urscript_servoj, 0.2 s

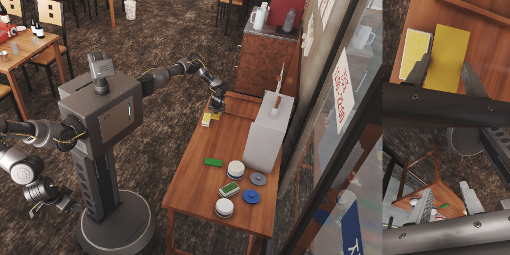R joints 10 134 -21 132 -31 45 -128, 301 -410 390, 0 44 -90, -100 1 0, 46. L joints 92 86 -125 84 -67 -20 23, 272 763 93, -16 39 -90, 92 38 0, 53. Torso joints 771. Base. Camera 1003 -757 1411, -39 64 -66, 82 57 7
servoj([0.1670, 2.3355, -0.3740, 2.2980, -0.5397, 0.7881, -2.2341]) # right
rq_move(148) # right
servoj([1.6078, 1.4998, -2.1743, 1.4684, -1.1721, -0.3511, 0.4014]) # left
rq_move(132) # left
set_torso([0.771])
set_base([0.000, 0.000, 0.0000])

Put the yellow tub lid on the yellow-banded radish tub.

servoj([0.1657, 2.3351, -0.3741, 2.2964, -0.5398, 0.7885, -2.2353]) # right
servoj([1.5780, 1.4890, -2.1874, 1.5049, -1.1952, -0.3601, 0.4478]) # left
rq_move(155) # left
set_base([0.000, 0.000, -0.0001])
